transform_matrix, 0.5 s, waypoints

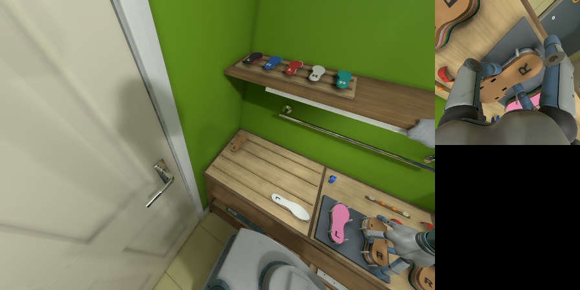R 393 -274 833, 9 0 -100, -3 100 0, 39, tips 0 -29 156, 98 0 156, 0 29 156, -108 0 151. Base. Camera 5 205 1495, 53 35 -77, 55 -83 0
matrix: -0.995 -0.030 0.094 0.393 -0.030 1.000 0.001 -0.274 -0.094 -0.001 -0.996 0.833; gripper: 0.039; thumb: 0.000 -0.029 0.156; index: 0.098 0.000 0.156; middle: 0.000 0.029 0.156; ring: -0.108 0.000 0.151
base: 0.000 0.000 0.000

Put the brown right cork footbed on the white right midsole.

matrix: -0.995 -0.030 0.092 0.392 -0.030 1.000 0.002 -0.274 -0.092 -0.001 -0.996 0.826; gripper: 0.041; thumb: 0.000 -0.031 0.156; middle: 0.000 0.031 0.156; ring: -0.109 0.000 0.151
